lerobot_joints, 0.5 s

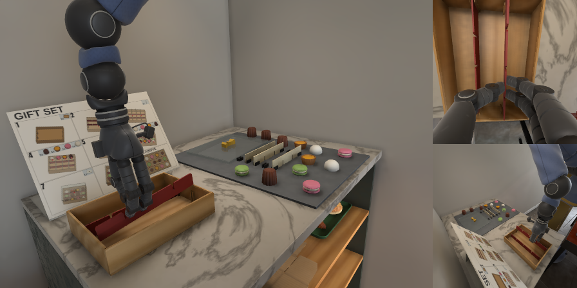R joints -4 122 -34 126 -44 11 -3, 393 -647 938, -6 5 -100, -54 84 8, 0, tips 0 -10 176, 15 9 177, -15 10 178. Torso joints 728. Base. Camera 308 -107 1225, -18 -94 -30, -98 21 -6
{"j1.pos": -4.0, "j2.pos": 121.7, "j3.pos": -33.9, "j4.pos": 125.9, "j5.pos": -43.6, "j6.pos": 10.6, "j7.pos": -3.0, "grip.pos": 0, "thumb_x.pos": 0.0, "thumb_y.pos": -9.6, "thumb_z.pos": 176.1, "index_x.pos": 15.2, "index_y.pos": 8.8, "index_z.pos": 177.3, "middle_x.pos": -15.2, "middle_y.pos": 10.2, "middle_z.pos": 177.6, "t1.pos": 727.8, "forward.pos": 0.0, "left.pos": 0.0, "turn_left.pos": 0.0}

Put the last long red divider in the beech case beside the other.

{"j1.pos": -5.1, "j2.pos": 120.4, "j3.pos": -34.3, "j4.pos": 125.3, "j5.pos": -42.5, "j6.pos": 9.1, "j7.pos": -3.5, "grip.pos": 0, "thumb_x.pos": 0.0, "thumb_y.pos": 12.6, "thumb_z.pos": 164.1, "index_x.pos": 15.2, "index_y.pos": -9.8, "index_z.pos": 169.3, "middle_x.pos": -15.2, "middle_y.pos": -8.8, "middle_z.pos": 167.5, "t1.pos": 727.4, "forward.pos": 0.0, "left.pos": 0.0, "turn_left.pos": 0.0}
